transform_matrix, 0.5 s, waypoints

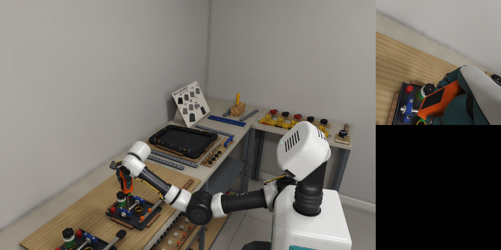R 692 -251 1019, 1 0 -100, 85 -53 1, 36, tips 14 21 124, 20 72 126, 4 72 125, -13 71 121, -27 69 109. Base. Camera 153 659 1773, 25 -87 -42, -96 -29 2
matrix: 0.528 0.849 0.007 0.692 0.849 -0.528 0.002 -0.251 0.005 0.005 -1.000 1.019; gripper: 0.036; thumb: 0.014 0.021 0.124; index: 0.020 0.072 0.126; middle: 0.004 0.072 0.125; ring: -0.013 0.071 0.121; little: -0.027 0.069 0.109
base: 0.000 0.000 0.000

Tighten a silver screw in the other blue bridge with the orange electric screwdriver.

matrix: 0.528 0.849 -0.003 0.693 0.849 -0.528 -0.001 -0.251 -0.002 -0.002 -1.000 1.010; gripper: 0.020; thumb: 0.015 0.057 0.111; index: 0.020 0.052 0.120; middle: 0.004 0.062 0.123; ring: -0.012 0.062 0.118
